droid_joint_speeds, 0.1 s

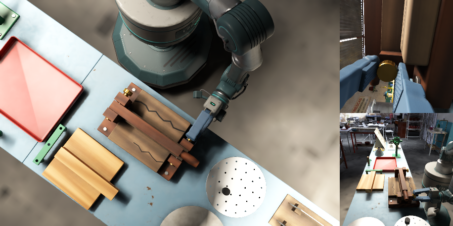R joints 10 50 125 -110 89 98, 473 -318 64, 17 -99 1, 21 3 -98, 28. Torso joints 79. Base. Camera 437 -390 1314, -6 6 -100, 71 71 0

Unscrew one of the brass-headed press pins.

[0.02, -0.01, 0.07, -0.01, 0.00, -1.85, 0.79, 0.000, 0.000, 0.000, 0.00]
